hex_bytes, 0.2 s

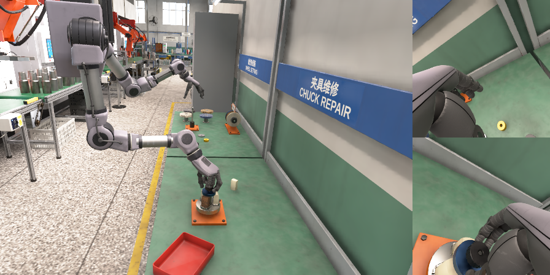R 34 557 957, -1 100 1, 94 1 -33, 39, tips 15 20 124, 23 74 125, 5 74 126, -11 40 66, -27 37 59. L -67 335 1717, 0 100 0, -95 0 -31, 96, tips 15 12 123, 26 -105 124, 5 -106 125, -16 -106 122, -40 -102 103. Base. Camera 685, 2 34 94, 100 -4 0

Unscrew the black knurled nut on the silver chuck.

800800800815804DA3963800800800800800800800800800800800800800800800800800800800800800000800800800800800800800800800800800800800800800800800800
